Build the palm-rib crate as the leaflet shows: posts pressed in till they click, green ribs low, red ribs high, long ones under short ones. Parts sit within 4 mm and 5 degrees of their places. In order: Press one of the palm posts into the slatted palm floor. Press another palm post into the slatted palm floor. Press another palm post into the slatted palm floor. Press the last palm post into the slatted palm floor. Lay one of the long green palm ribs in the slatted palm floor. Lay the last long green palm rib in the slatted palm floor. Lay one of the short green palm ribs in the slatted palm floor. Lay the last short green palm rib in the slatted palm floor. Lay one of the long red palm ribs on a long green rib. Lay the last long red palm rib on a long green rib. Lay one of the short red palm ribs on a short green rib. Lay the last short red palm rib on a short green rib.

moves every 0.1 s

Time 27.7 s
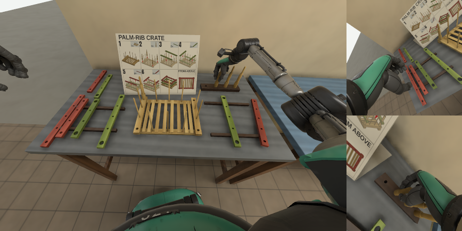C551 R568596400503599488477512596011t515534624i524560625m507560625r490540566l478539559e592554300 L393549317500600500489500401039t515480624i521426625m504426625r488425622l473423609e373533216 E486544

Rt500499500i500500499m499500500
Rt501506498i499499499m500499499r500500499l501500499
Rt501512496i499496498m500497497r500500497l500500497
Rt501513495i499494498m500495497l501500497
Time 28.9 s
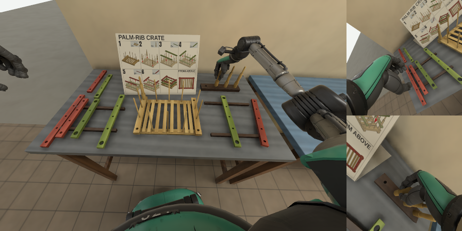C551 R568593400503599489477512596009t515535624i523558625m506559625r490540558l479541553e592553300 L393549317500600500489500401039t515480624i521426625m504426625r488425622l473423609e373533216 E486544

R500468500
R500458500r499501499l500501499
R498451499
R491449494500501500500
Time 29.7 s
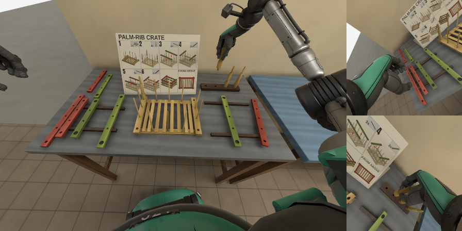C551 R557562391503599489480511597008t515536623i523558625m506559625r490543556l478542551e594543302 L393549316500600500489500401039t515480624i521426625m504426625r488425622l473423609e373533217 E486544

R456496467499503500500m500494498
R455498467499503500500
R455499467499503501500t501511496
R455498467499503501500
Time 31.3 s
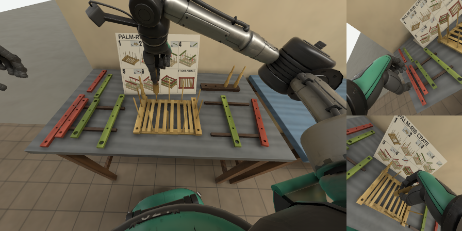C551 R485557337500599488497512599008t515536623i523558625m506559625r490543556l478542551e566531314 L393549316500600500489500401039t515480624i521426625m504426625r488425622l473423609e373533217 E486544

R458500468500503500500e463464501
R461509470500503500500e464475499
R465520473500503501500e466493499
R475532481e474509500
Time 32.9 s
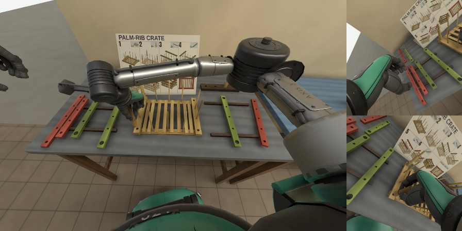C551 R462587319500599488502512599008t515536623i523558625m506559625r490543556l478542551e546533314 L393549317500600500489500401039t515480624i521426625m504426625r488425622l473423609e373533216 E486544

R502504497505500501500
R502506496505500501500
R502506496504500501500
R502507498503500500500
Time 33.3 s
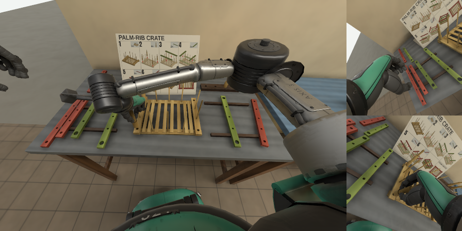C551 R463589318499600495502505600008t515536623i523558625m506559625r490543556l478542551e547533314 L393549317500600500489500401039t515480624i521426625m504426625r488425622l473423609e373533216 E486544

R501508499
R500508500
R500508500
R500508500
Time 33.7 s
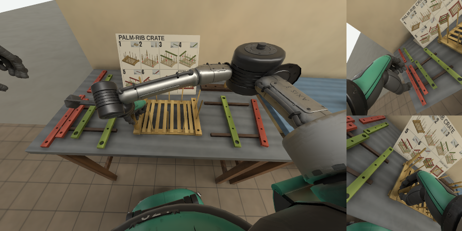C551 R463593318499600496502504600008t515536623i523558625m506559625r490543556l478542551e546535314 L393549317500600500489500401039t515480624i521426625m504426625r488425622l473423609e373533216 E486544

R500508499
R500505500
Rt501510497i499493498m500493497
hold
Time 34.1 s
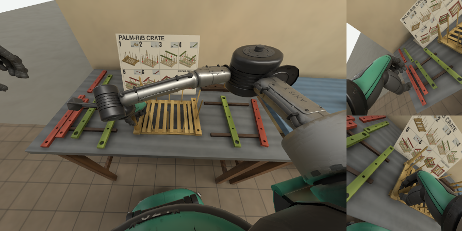C551 R463595318499600496502504600007t515536623i523558625m506559625r490543556l478542551e546536314 L393549317500600500489500401039t515480624i521426625m504426625r488425622l473423609e373533217 E486544

hold
R501501501497500500500e502497501
R501502501495500500500
R501504501495500499500
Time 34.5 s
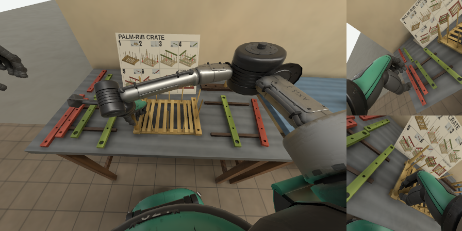C551 R463594318499600492502508600007t515535624i523557625m506558625r490543556l478542551e547535314 L393549316500600500489500401039t515480624i521426625m504426625r488425622l473423609e373533217 E486544

R501507501495500499500
R501510500
R501514500
R501515499
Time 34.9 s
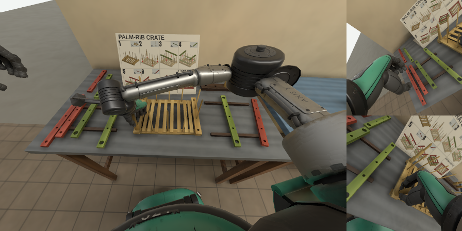C551 R463596319499599489502511599007t514534624i523556624m506557624r490543556l478542551e547536314 L393549316500600500489500401039t515480624i521426625m504426625r488425622l473423609e373533217 E486544

R501516499t502513496i499497499m500496499
R502516498
R502516498
hold
hold
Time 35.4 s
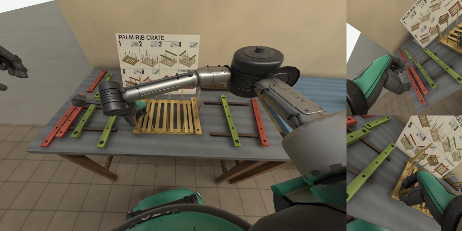C551 R462597320498599490502510599008t514532624i523554623m506556623r490543556l478542551e547537315 L393549317500600501489501401039t515480624i521426625m504426625r488425622l473423609e373533217 E486544

R502509498
R502503498
R502498498
R502494499
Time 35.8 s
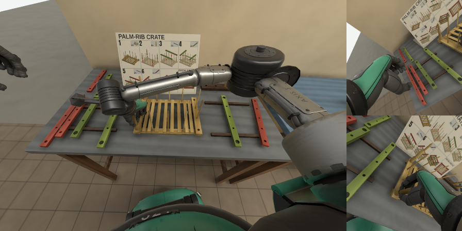C551 R463596318500599488502512599008t515534624i523556624m506557625r490543556l478542551e547536314 L393549316500600500489500401039t515480624i521426625m504426625r488425622l473423609e373532216 E486544

R501493499
R500494499t501508497i500498499m500497498
R500497499m500496498
Rt501508498i499497499
hold
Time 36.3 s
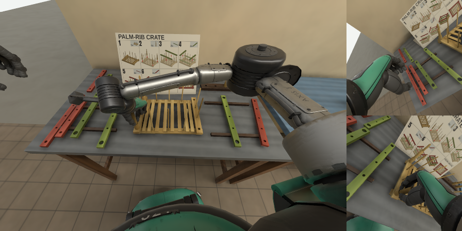C551 R463594318500599488502512599008t515534624i523557624m506558625r490543556l478542551e547536314 L393549316500600500489500401039t515480624i521426625m504426625r488425622l473423609e373533216 E486544

R500499500
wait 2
R500503500t501504499i500498499m500498499
R500504500t500499500i500499500m500499500
R500492500i500501500m500501500
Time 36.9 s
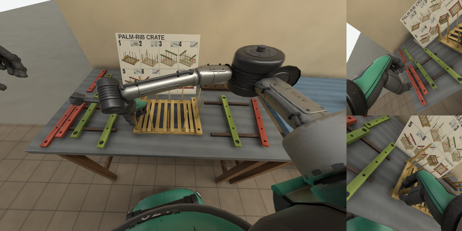C551 R463595318500599488502512599009t515534624i523557624m506558625r490543556l478542551e547536314 L393549316500600500489500401039t515480624i521426625m504426625r488425622l473423609e373533216 E486544

R501476501t500499500i500502500m500502500e503486501
R506461504t500499500i500503500m500503500e507479501
R513454508t500498500i500503500m500503500e513478500
R524458516t500492499i500509500m500509500r500498503l501498502e527482500
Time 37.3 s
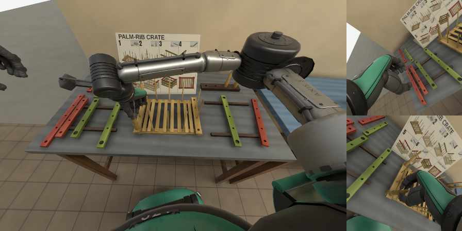C551 R466581320499599488502512599015t515531625i523560625m506561625r490543556l478542551e551529315 L393549316500600500489500401039t515480624i521426625m504426625r488425622l473423609e373533217 E486544

R535467523t500492499i500509500m500509500r500499503l500499503e537485498
R543480528i500508501r500498506l500498506
R546488530r500500504l500499504
R547494531t501500501r500500502
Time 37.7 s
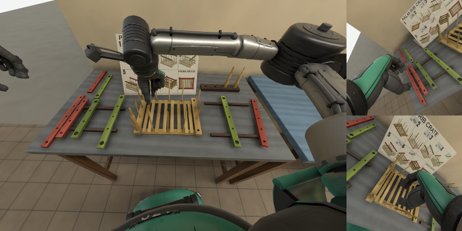C551 R482572331499599488502512599032t514523624i523570625m506570625r490541562l478540556e568526313 L393549317500600500489500401039t515480624i521426625m504426625r488425622l473423609e373533216 E486544

R547494532r500500502l500500502
R547494531
R548494531r500500502e538499484
R548494531r500500502l501500501e534498483
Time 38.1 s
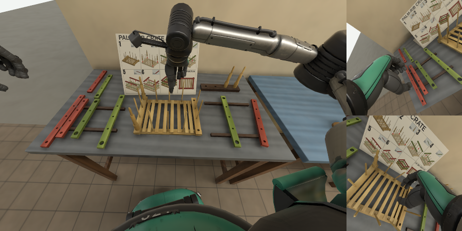C551 R502569345499599488502512599032t515523625i523570625m506570625r490541564l478540558e586526307 L393549316500600500489500401039t515480624i521426625m504426625r488425622l473423609e373533216 E486544

R548494531e532501482
R547494532l501500501e526500483
R547495532r500499501
R547494531
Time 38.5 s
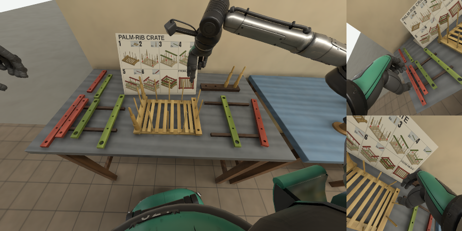C551 R520567357500599488502512599032t515523625i523570625m506570625r490541565l479539559e598527300 L393549316500600500489500401039t515480624i521426625m504426625r488425622l473423609e373532216 E486544

R548495531
R548494531
R547494531
R547494531
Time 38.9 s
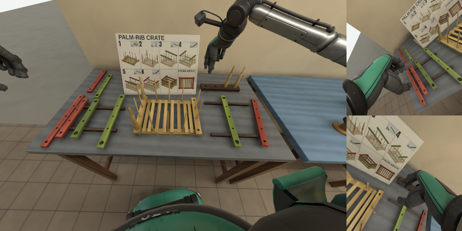C551 R542564372499599488502512599032t515523625i523570625m506570625r490540566l479539559e604528295 L393549316500600500489500401039t515480624i521426625m504426625r488425622l473423609e373533216 E486544

R547494531e505497495
R548494531
R547494532
R547494532
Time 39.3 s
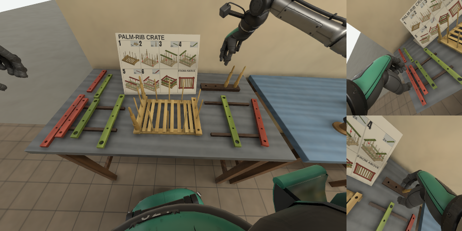C551 R560562383499599487502513599032t515523625i523570625m506570625r490540566l479539559e605527294 L393549316500600500489500401039t515480624i521426625m504426625r488425622l473423609e373533216 E486544

R547495531
R545499529
R539504526
R525511517
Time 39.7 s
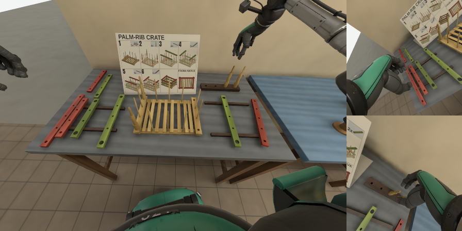C551 R580561396499599487502513599032t515523625i523570625m506570625r490540566l479539559e600527298 L393549316500600500489500401039t515480624i521426625m504426625r488425622l473423609e373533216 E486544

R511515508
R502513502501500499500
R501507500
hold
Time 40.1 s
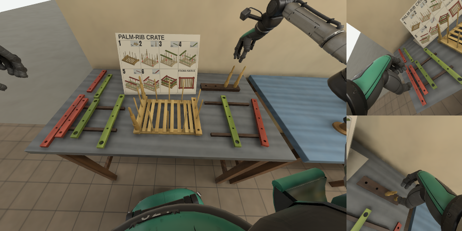C551 R585566399500599488502512599032t515523625i523570625m506570625r490540566l479539559e599529299 L393549316500600500489500401039t515480624i521426625m504426625r488425622l473423609e373533216 E486544

hold
R499500500
hold
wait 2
R498511500e501500499
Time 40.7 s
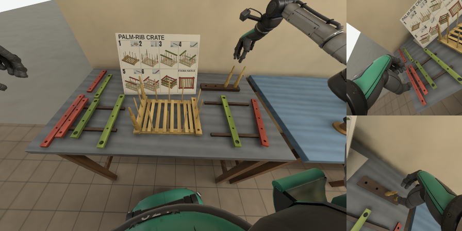C551 R584566400500599488502512599032t515523625i523570625m506570625r490540566l479539559e599529299 L393549316500600500489500401039t515480624i521426625m504426625r488425622l473423609e373533216 E486544

R496524500
R497536499
R499543499
R500545499
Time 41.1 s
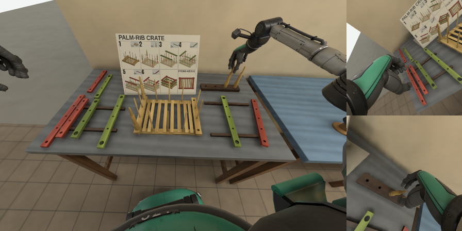C551 R583583400500599488502512599032t515523625i523570625m506570625r490540566l479539559e600533298 L393549317500600500489500401039t515480624i521426625m504426625r488425622l473423609e373533216 E486544

R500543499
R500535499
R500526500
R500514500
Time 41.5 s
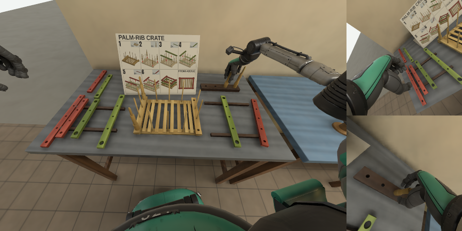C551 R583597400500599488502512599032t515523625i523570625m506570625r490540566l479539559e600539298 L393549317500600500489500401039t515480624i521426625m504426625r488425622l473423609e373533216 E486544

hold
hold
hold
Rt500507500i500494500m500495501
Rt500513500i500489500m500490501
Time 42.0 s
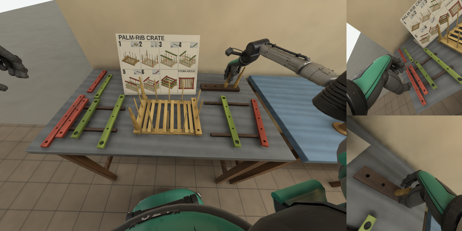C551 R583597400500599488502512599025t515527625i523567626m506567626r490540566l479539559e600539298 L393549317500600500489500401039t515480624i521426625m504426625r488425622l473423609e373533216 E486544

Rt500509500i500488500m500488500
Rt500506499i500494499m500494499
Rt500504499
Rt500509497i500498499m500497498r500500499l500500499
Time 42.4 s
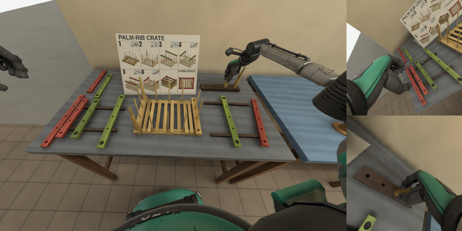C551 R583597400500599488502512599010t515534625i524559625m506560625r490540566l479539559e600539298 L393549317500600500489500401039t515480624i521426625m504426625r488425622l473423609e373533216 E486544

Rt501514495i499495498m500494497r500500497l500500497
Rt501514495i499493498m500493497
Rt501512496r500500497l501500497
Rr500500497
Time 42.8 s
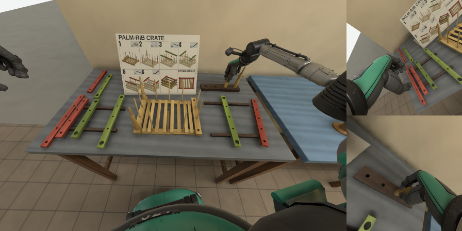C551 R583597400500599488502512599007t516537624i524558625m506560625r490540562l479540556e600539298 L393549317500600500489500401039t515480624i521426625m504426625r488425622l473423609e373533216 E486544

Rl501501498
Rr500500497l500500498
Rt500507498i499496499m500495498l500500498
R500495500r500501497l500500498
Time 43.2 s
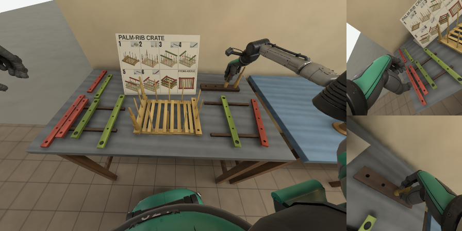C551 R583597400500599488502512599008t515536624i524558625m506560625r490540559l479540554e600539298 L393549317500600500489500401039t515480624i521426625m504426625r488425622l473423609e373533216 E486544

R500488500l500501498
R499479499e503490498
R498471498500499500500r499501499l500501499e503487499
R489473493500495500500
